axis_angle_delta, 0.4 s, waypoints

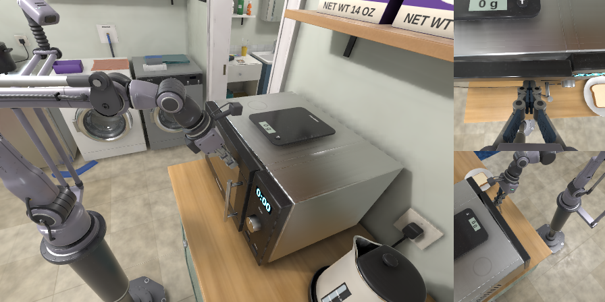R 454 -110 1164, 57 -3 -82, -6 -100 0, 0. Camera 265 -473 1531, 34 70 -63, 92 -38 7

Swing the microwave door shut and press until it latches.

position: 1.3 -0.1 0.0; rotation: -0.25 -0.37 0.89 1.1
